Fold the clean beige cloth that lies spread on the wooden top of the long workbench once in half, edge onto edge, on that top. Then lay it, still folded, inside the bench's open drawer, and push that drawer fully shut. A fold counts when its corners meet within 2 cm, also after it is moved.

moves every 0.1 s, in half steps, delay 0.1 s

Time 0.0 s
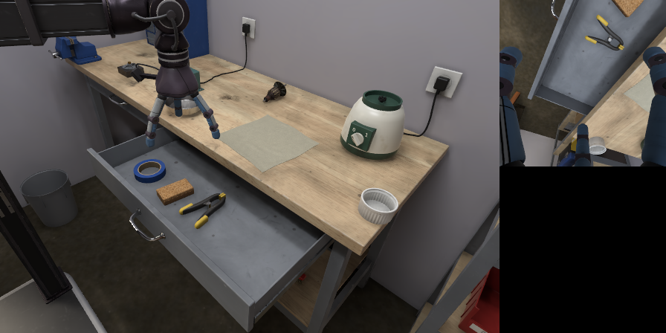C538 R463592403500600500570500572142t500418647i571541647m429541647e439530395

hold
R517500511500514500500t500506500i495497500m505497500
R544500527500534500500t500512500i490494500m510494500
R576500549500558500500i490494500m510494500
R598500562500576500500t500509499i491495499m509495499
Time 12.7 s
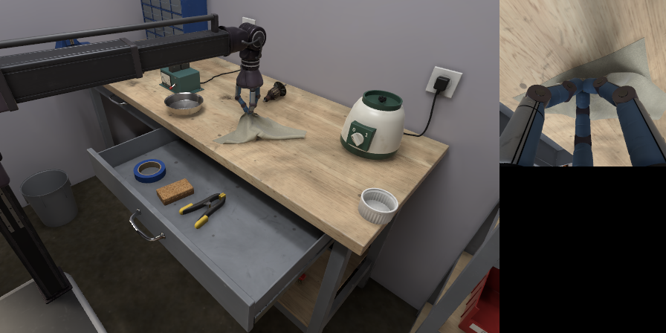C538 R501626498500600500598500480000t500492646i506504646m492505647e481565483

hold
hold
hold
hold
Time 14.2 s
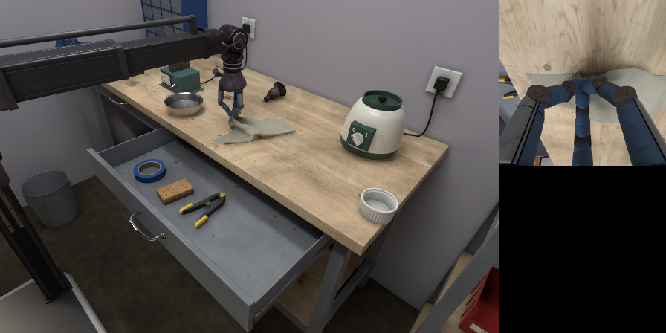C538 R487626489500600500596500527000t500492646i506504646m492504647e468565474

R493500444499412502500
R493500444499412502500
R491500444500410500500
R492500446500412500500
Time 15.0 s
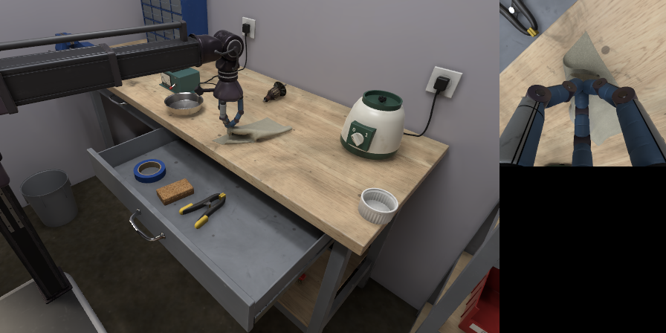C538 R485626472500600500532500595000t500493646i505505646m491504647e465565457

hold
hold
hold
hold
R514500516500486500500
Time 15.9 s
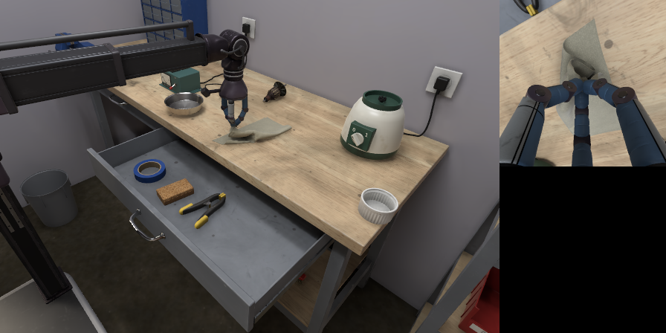C538 R491626475500600500510500599000t500493646i505505646m491503647e468565460

R588500478500480500500
R589500463500488500500
R587500457501490498500
R587500457501492498500
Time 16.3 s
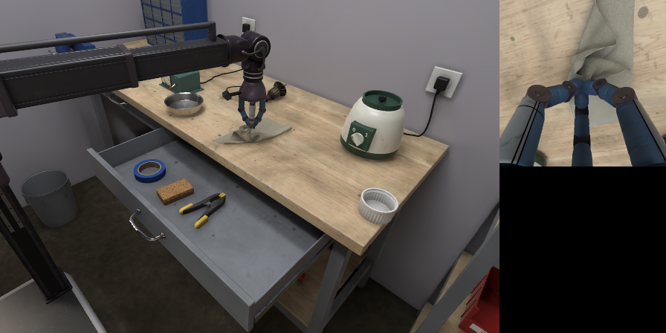C538 R506626472500600500498500600000t500493646i504505646m491503647e483565460

R585500458501492498500
R574500466500494500500
R557500473
R533500483498498499500
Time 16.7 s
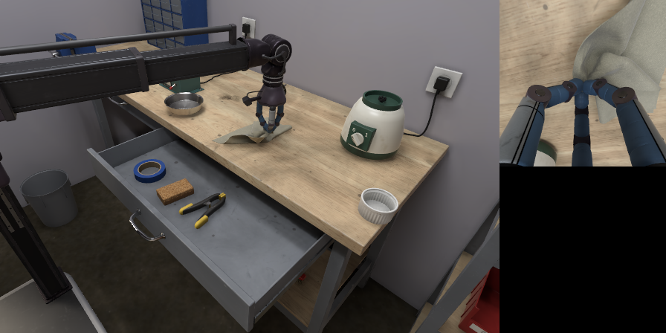C538 R520626466500600500494500600000t500493646i504505646m491503647e496565454

R515498492498498499500
hold
hold
hold
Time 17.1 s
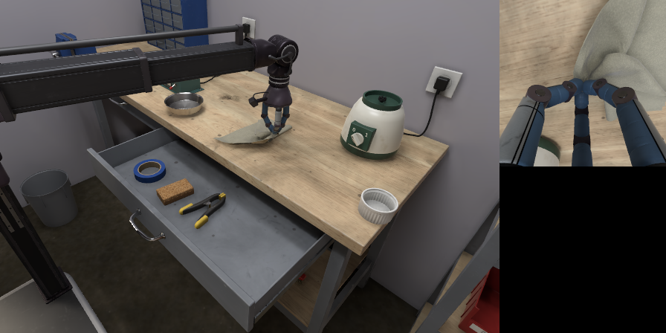C538 R523626464501600499493501600000t500493646i504505646m491503647e500564453

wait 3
R498506499
R498518499e501518498
R500532500e501532498
R500538500e501538498
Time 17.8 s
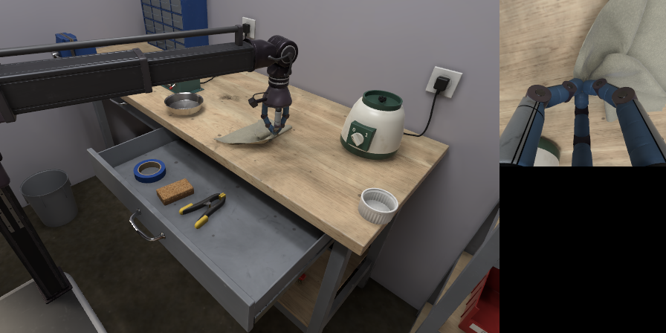C538 R522627464501600499493501600000t500493646i504505646m491503647e500565453

R501530498e503530499
hold
hold
R500498500
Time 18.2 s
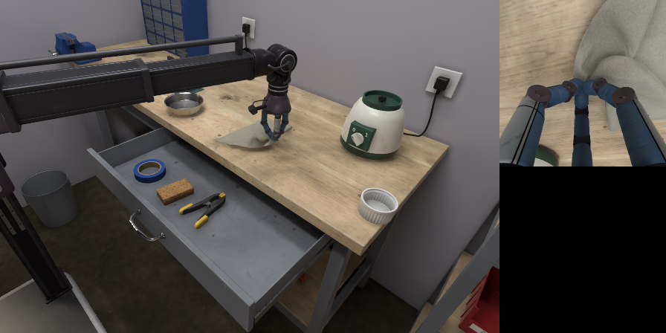C538 R523632464501600499493501600000t500493646i504505646m491503647e500571453

hold
hold
R479500501502482501500
R458500503502464501500
R434500506502452501500
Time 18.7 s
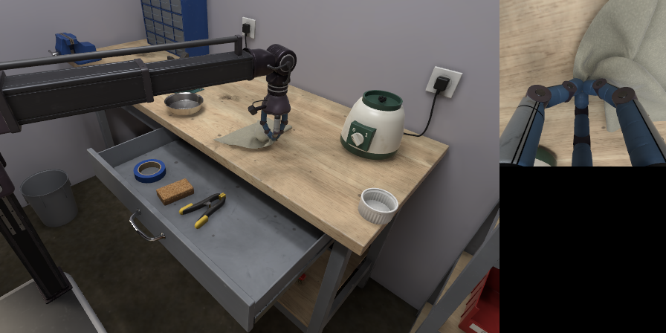C538 R521632464500600500488500599000t500493646i504505646m491503647e500571453

R424498512502452501500
R418500519502458501500
R416500524500464500500
R415500526500472500500
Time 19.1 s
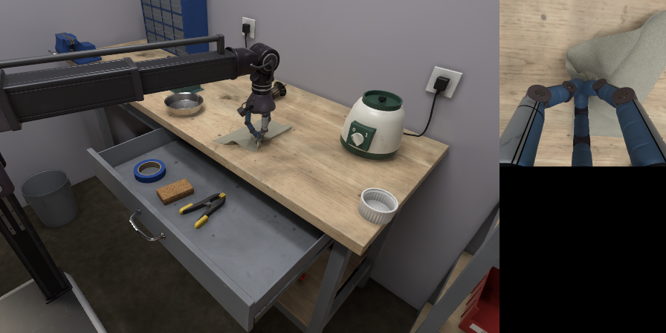C538 R508632466500600501462499593000t500493646i504505646m491503647e489571453

R416500528
R419500535499512502500
R424500537499542502500
R437500530499566502500
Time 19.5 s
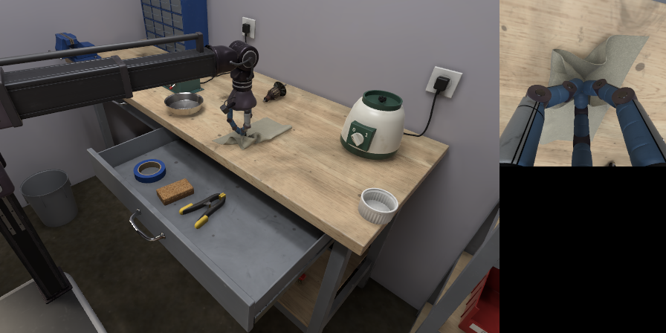C538 R494632471500600500458500591000t500493646i504505646m491503647e475571457

R450500514500574500500
R460498499500578500500
R468500492500576500500
R473500491500566500500
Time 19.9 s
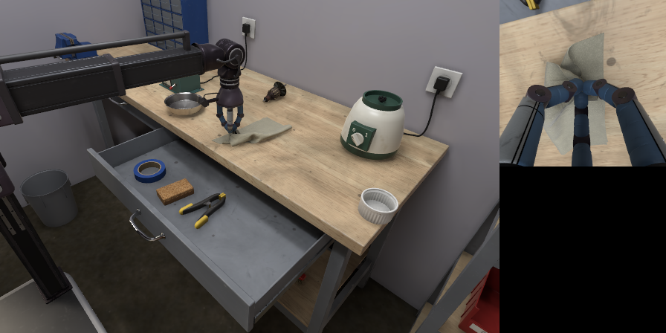C538 R485632474500600500499500600000t500493646i504505646m491503647e466571460

R481500493500550500500
R489500494500530500500
hold
R498500499
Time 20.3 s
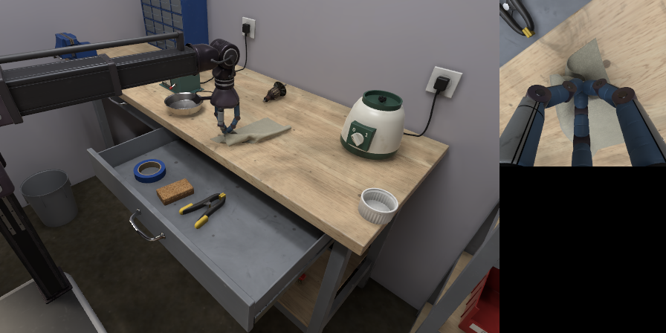C538 R482632473500600500527500596000t500493646i504505646m491503647e462571458

hold
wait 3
R500508500e501508498
R500518500e501518498
R500526500e501526498
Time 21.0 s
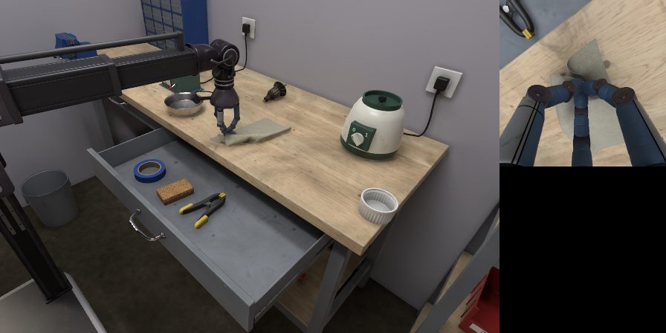C538 R482633473500600500528500596000t500493646i504505646m491503647e462571458

R500520500e501520498
hold
hold
hold
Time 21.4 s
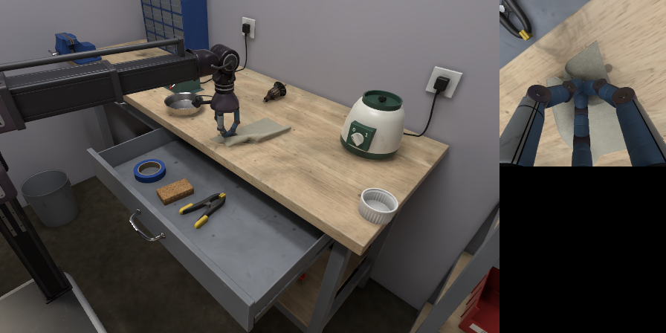C538 R482636473500600500528500596000t500493646i504505646m491503647e462574458

R495500502500504500500
R489500503500508500500
R481500506500512500500
R478500507500514500500
R480500508500514500500
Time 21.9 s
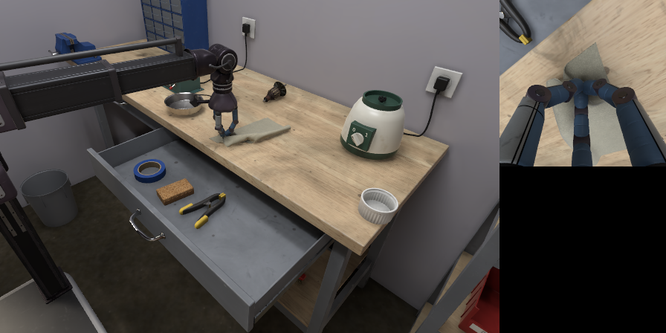C538 R480636473500600500532500595000t500493646i504505646m491503647e460574458

R485500508500512500500
R491500504
Rt500523485i474483476
Rt500514490i483488485m523489483
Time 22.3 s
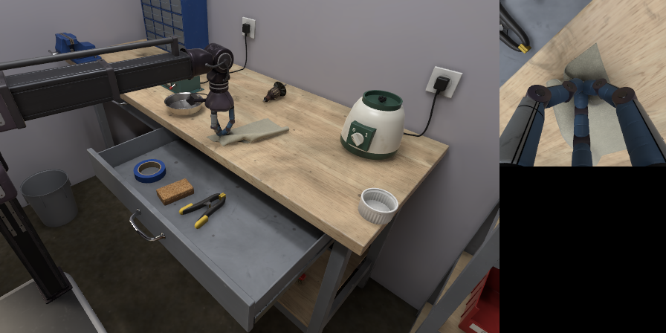C538 R478636475500600500538500593000t500493646i504505646m491503647e458574459

Rt500497498i502498496m504500495
Rt500484500i516506500m489509499
Rt500482501i519509501m487511500
Rt500483502i518510503m486511501
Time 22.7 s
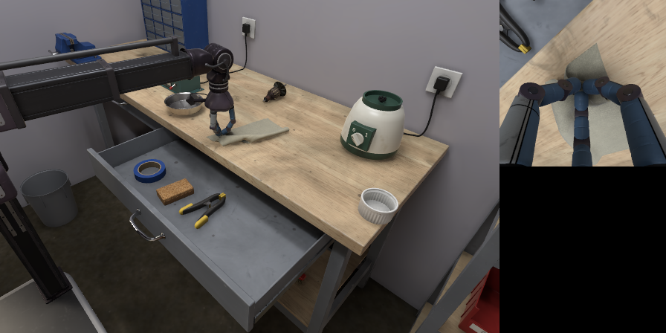C538 R478636474500600500538500592012t500485645i511506644m488506645e458574459

Rt500494501i508505502m493505501
Ri502501501m498501501
hold
Rt500501500
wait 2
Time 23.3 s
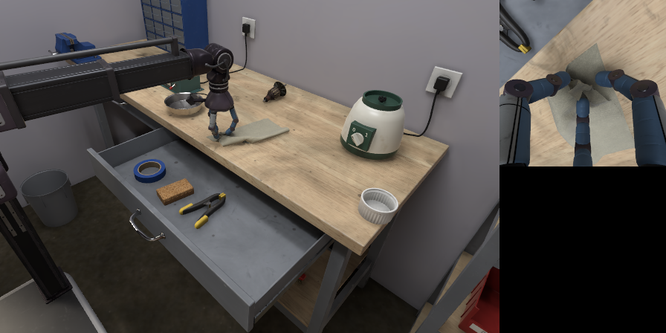C538 R478636474500600500538500592035t500475647i522513647m478513647e458574459

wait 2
R500496500
R500482500e500484500
R500466500e500466500
R498456499e500456500
R498458499e500460500
hold
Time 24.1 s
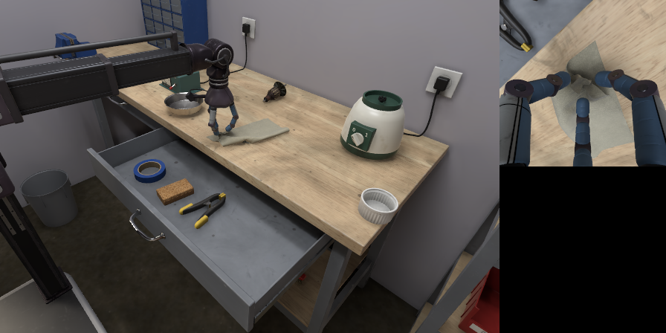C538 R478631474500600500538500592035t500475647i522513647m478513647e458570459

hold
hold
hold
R518500496501492503500t500505500i495497500m505497500
R535500489502484505500
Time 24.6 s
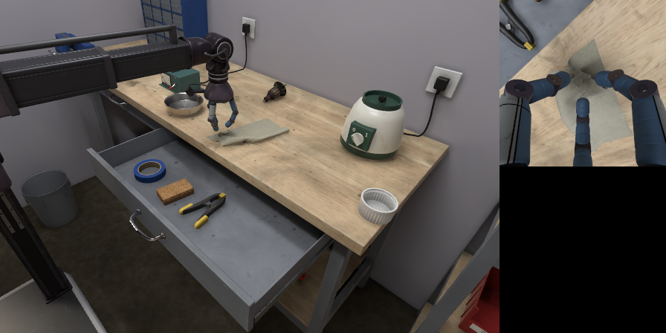C538 R478628474500600500538500592035t500475647i522513647m478513647e458567459

R557500482503476508500t500505500m505497500
R565498479503472508500
R559498481503474508500t500506497i492495496m508495496
R548498486502478505500t500502500i498499500m502499500
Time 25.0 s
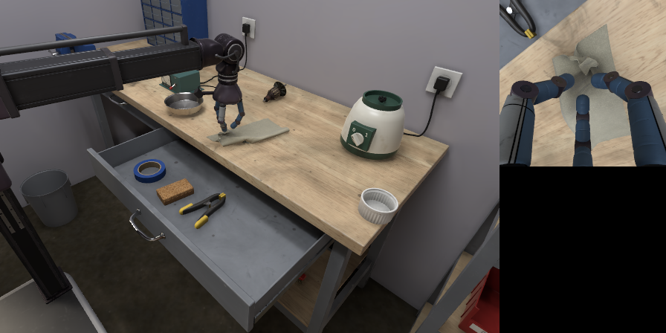C538 R485628472496600501527500596024t500480647i517510647m483510647e467567457

R530500491t500505498i494497497m506496497
Rt500508496i490494494m511494494
Rt500499500i500500501m501500500
Rt500502500i496498499m504498499
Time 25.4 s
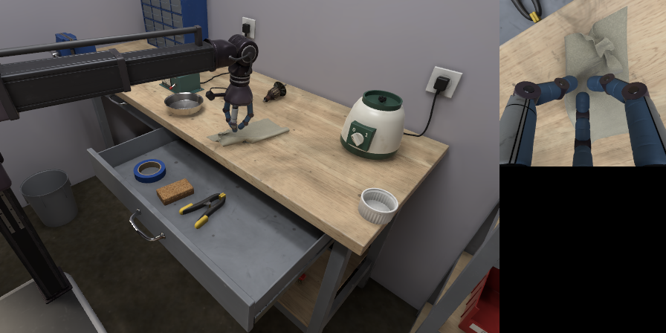C538 R491628470494600501518500598010t500486644i511506644m490506644e474567456

Rt500495503i507504504m492504504
Rt500497502m494503503
R500510500e500512500
R500526500e500528500
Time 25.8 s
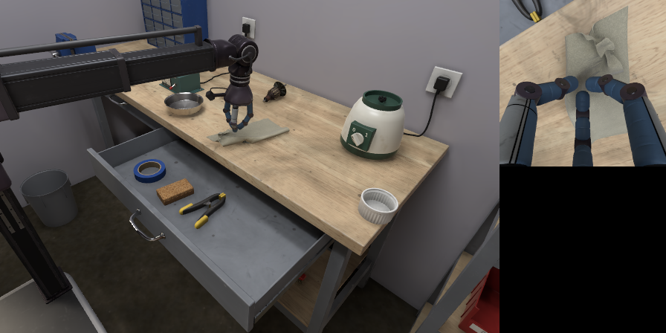C538 R491628470494600501518500598013t500484646i512507645m488507645e474567456

R500544500e500542500
R500550500e500550500
R500542500e500544500
R498526499e500526500
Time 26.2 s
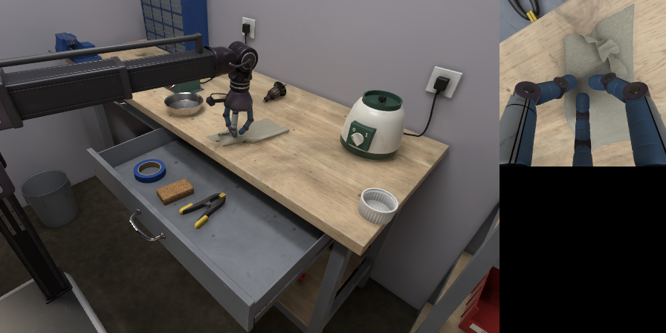C538 R491634470494600501518500598018t500483646i515508646m486508647e474572456

hold
hold
R500498500
hold
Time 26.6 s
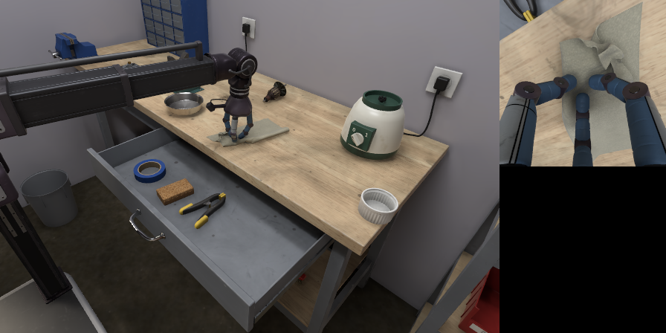C538 R491637470494600501518500598018t500483646i515508646m486508647e474576456

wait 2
R500500500
R500502500
R500504500
R500506500
R500508500
R500510500
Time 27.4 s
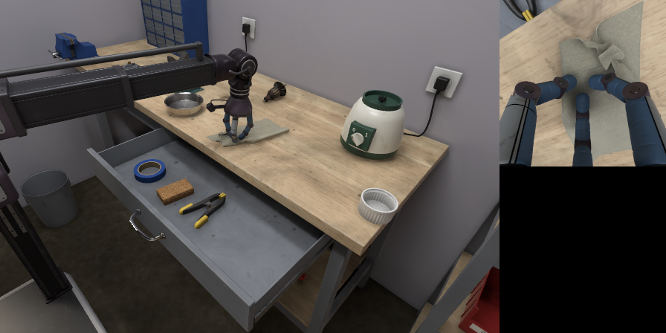C538 R491638470494600501518500598018t500483646i515508646m486508647e474576456

R500512500
R500512500
R500512500
R500498500i500500501e500498500
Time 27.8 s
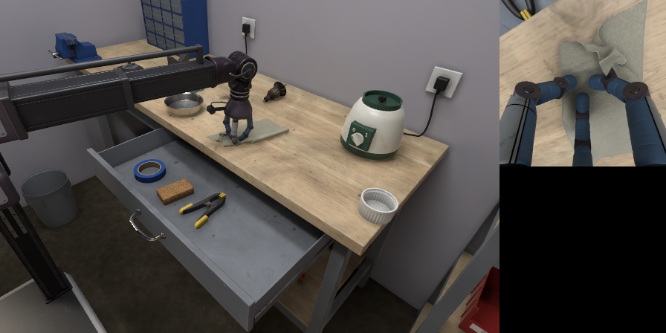C538 R491640470494600501518500598017t500483646i515508646m487507645e474578456

Rm498502502
Rm497502502
Rm497502502
Rm497502502
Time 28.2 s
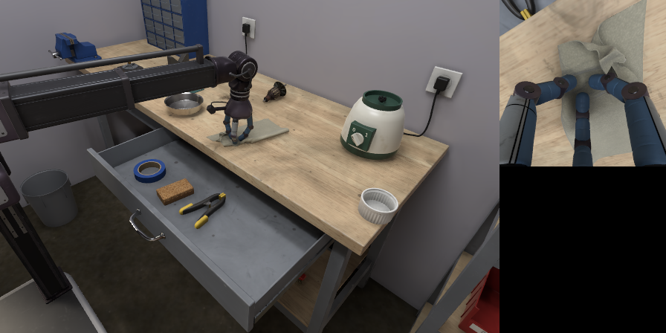C538 R491639470494600501518500598017t500483646i515508647m486508646e474578456

hold
Rm497502502
Ri501501500m496503502
R498500499t500496500i504503499m493505501
R495500497t500498501i501501500m494504502
R490500497499500497500t500495500i505503500m490506501
R488500496t500496500m490506501
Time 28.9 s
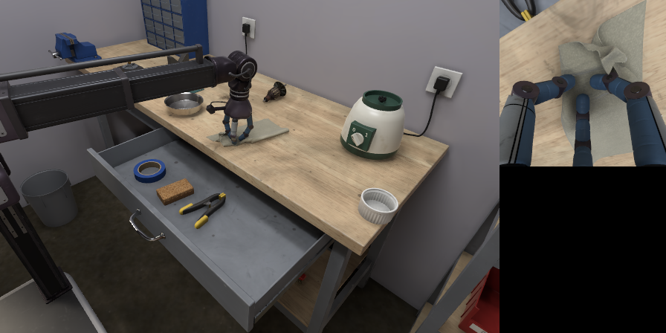C538 R491639470494600501518500598022t500481646i516510646m484509646e474578456

R487500495499500497500t500493500i506503500m488507501
R487500495499500497500t500492500i505503500m488507501
R488500496i505503500m489506501
R488500496t500495500i506503500m489506501
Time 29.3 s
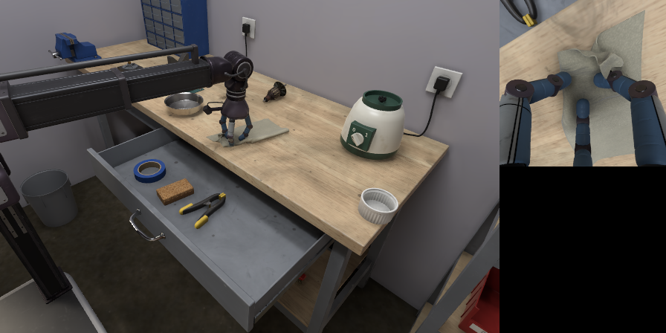C538 R489639469495600501518500598036t500474647i521512646m476514646e471578455

R488500496501500498500t500496500i508504500m489506501
R488500496t500495500i509505500m489506501
R488500496499500497500t500494500i511505500m488507500
R489500494t500494500i506503500m489506500
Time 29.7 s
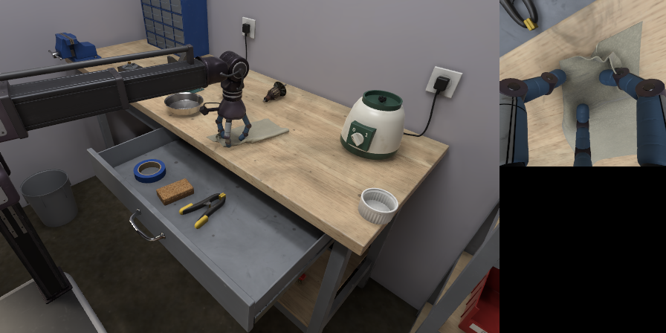C538 R487639469497600501518500598051t500468647i528516646m468518646e468578454

R489500494t500494500i504502500m489506500
R489500494t500494500i503502501m491505501
R489500494500500500500t500493500i505503500m491505500
R487500495t500494500
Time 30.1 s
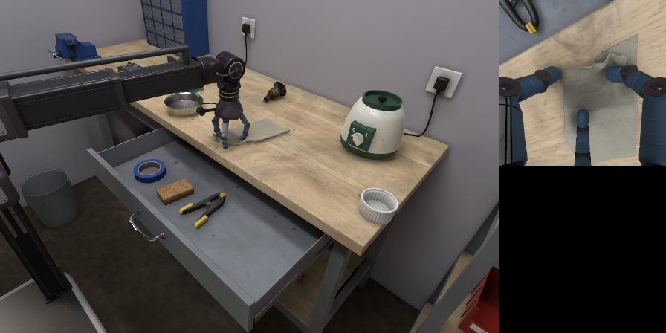C538 R485639468498600500518500598069t500461647i534520646m458524646e466578454

R487500495t500493500i506503500m492505500
R488500496498500499500
R489500494t500493500i506504500m494504500
R489500494t500490500i509506500m491505500
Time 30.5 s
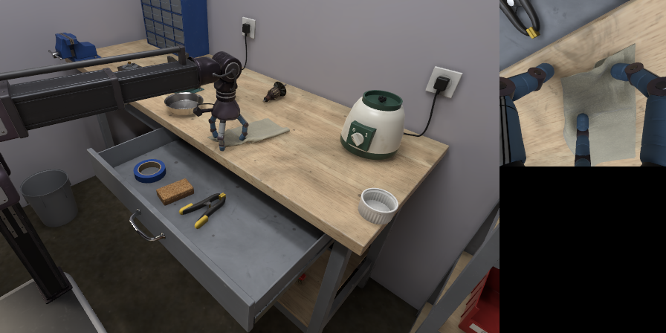C538 R483639467498600500518500598084t500453647i540523647m451528646e463578453

R491500495500500500500t500487500i512507500m488507499
hold
hold
Ri502501500m498501500
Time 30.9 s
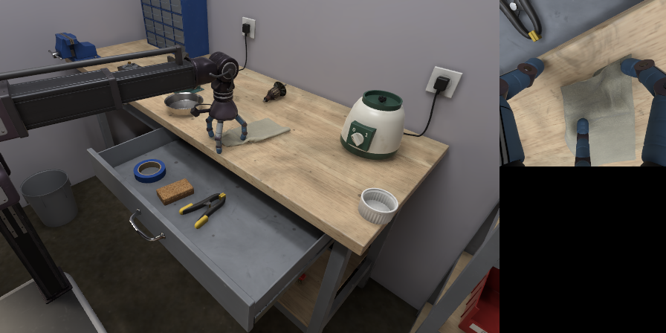C538 R481639467499600500518500598108t500441647i551529647m441534645e461578452

Rm506497501
Rm508495502
hold
Rm505497501
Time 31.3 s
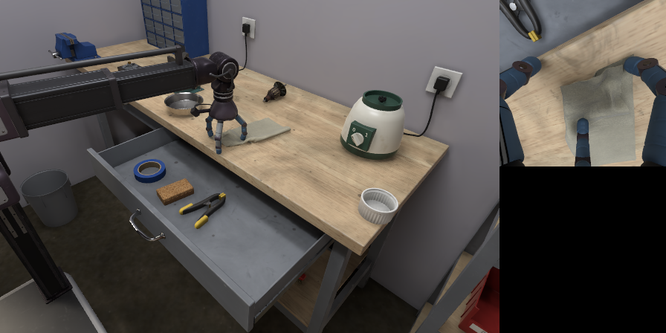C538 R481639467499600500518500598109t500439647i553530647m443533646e461578453

Rm505497501
R498498499m505497500
R498488499e500488500
R498472499e500472500
R500458500e502458501
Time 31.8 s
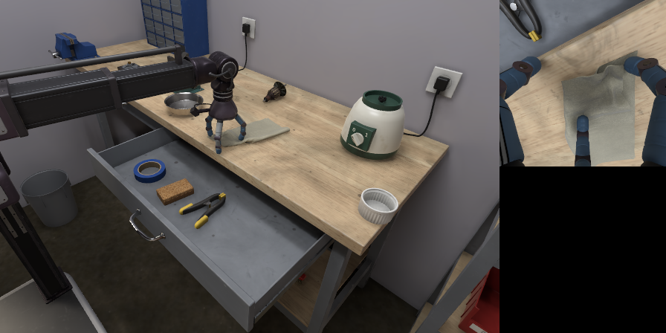C538 R481639467499600500518500598105t500439647i553530647m448530646e461577452

R500452500m499500500e502454501
R500462500m498501500e502462501
hold
hold
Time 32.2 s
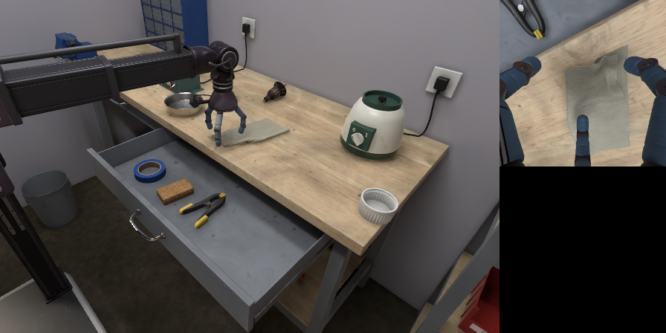C538 R481631467499600500518500598105t500439647i553530647m448530646e461570452

hold
R494500508500512500500t500502500i499499500m502499500
R487500516500524500500t500508500i494497500m507496500
R478500525501536498500t500512500i490494500m511494500
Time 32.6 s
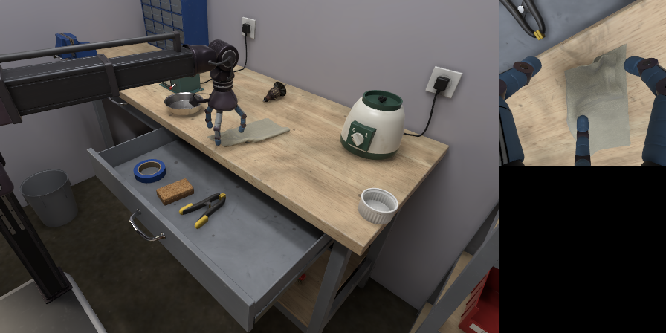C538 R481631467499600500521500598105t500440647i552530647m448530646e461570453

R474500529501544498500i490494500m511494500
R470500532501548498500t500507500i490494500m511494500
R472500533500548500500t500504500i490494500m511494500
R476500528500542500500t500504500i490494500m510494500
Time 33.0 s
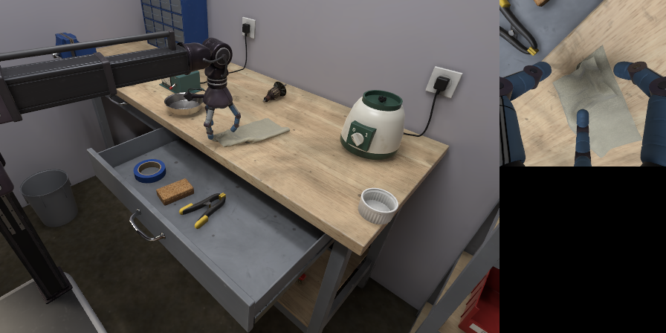C538 R476631472500600501545500589079t500451647i541524647m461523646e457570456

R482500522500532500500t500508500i489494500m510494500
R489500512500520500500t500512500i489494500m510494500
Rt500512500i489494500m510494500
R497500501t500512500i489494500m510494500
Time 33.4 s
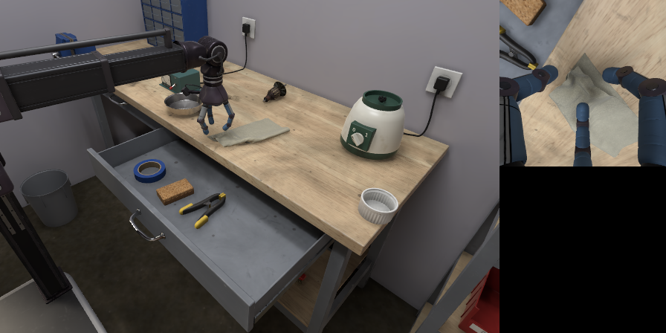C538 R473631476500600500560500580054t500461647i529517647m472516647e454570460

Rt500512500i490494500m509495500
Rt500512500i495497500m504497500
Rt500503499i498499499
Rt500507498i490494496m510494496
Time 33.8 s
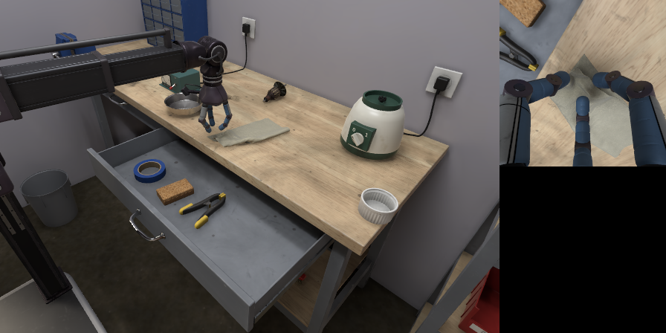C538 R473631476500600500561500580030t500476647i519511647m481511647e453570460

Rt500502500i498499500m502499500
Rt500504499i495497498m505497498
Rt500511496i488493494m512493494
Rt500500501i502501501m499501501
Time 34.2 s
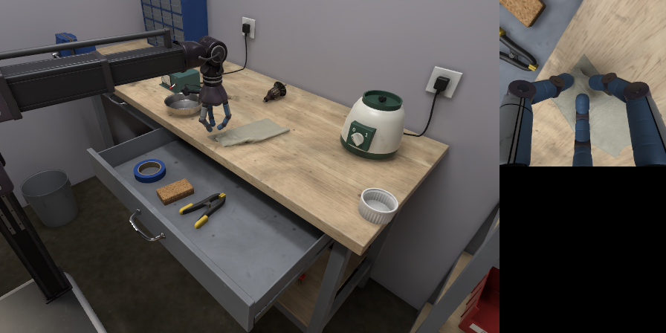C538 R473631476500600500561500580020t500479646i514508645m486508645e453570460

R500500500500496500500t500503500i496498499m504498499
R503500499498482499500t500498503i507504504m493504504
R504500497498466499500t500502500i498499500m502499500
R506500497500448500500t500499501i504503502m495503502
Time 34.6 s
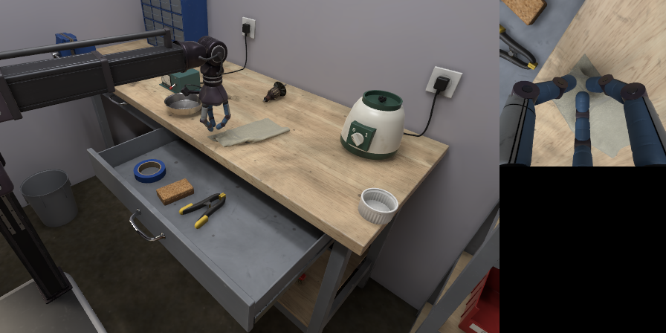C538 R473631476500600500556500583014t500483646i512507645m488507645e454570460

R507500495500436500500
R510500494500428500500
R510500494501428498500i502501501
R507500495500438500500
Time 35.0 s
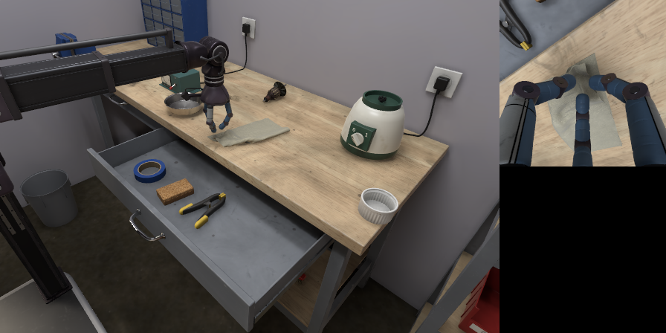C538 R475631475500600500522500597019t500482646i515509646m485509646e454570460

R505500496500452500500
R504500497498470499500
hold
hold
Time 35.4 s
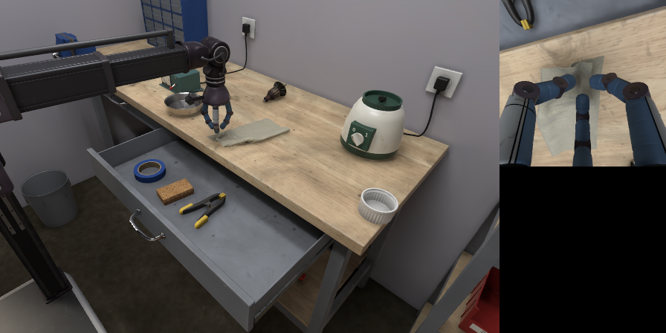C538 R476631474500600500495500600020t500482646i515509647m484509646e455570459

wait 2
R500510500e501510498
R500524500e501524498
R500538500e501538498
R500538500e501538498
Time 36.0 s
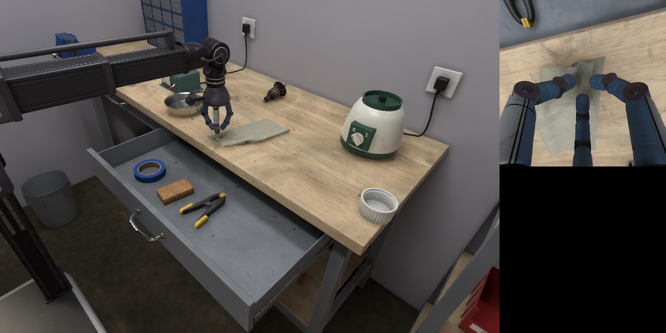C538 R476632474501600499495501600020t500482646i515509647m484509646e455571459

R498526499e501528498
R498512499
hold
hold
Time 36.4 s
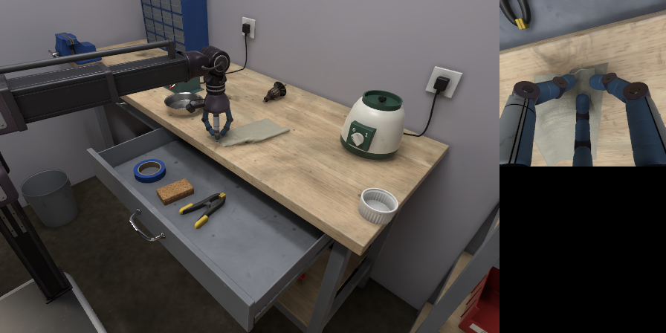C538 R476638474501600499495501600020t500482646i515509647m484509646e455576459

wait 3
R500502500
hold
R500504500
R500506500
R500508500
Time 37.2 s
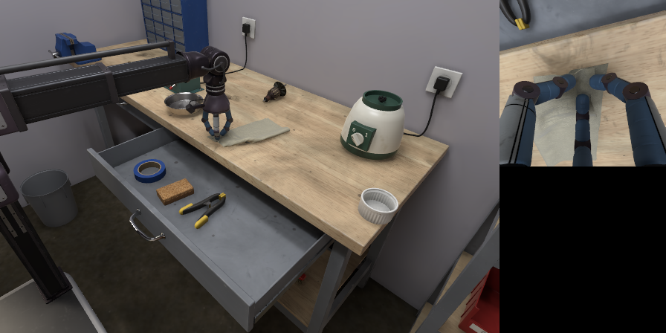C538 R475638474501600499495501600020t500482646i515509647m484509646e455576459

R500510500
R500510500
R500512500
R500512500
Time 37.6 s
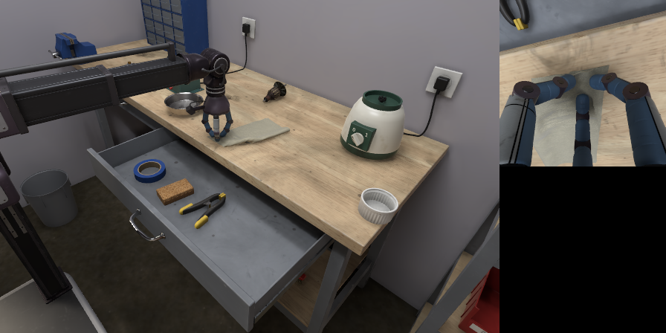C538 R476639474501600499495501600020t500482646i515509647m484509646e455578459

R502498501t500499501e500498500
Ri502500501m500500501
hold
Rt500497502i502500501
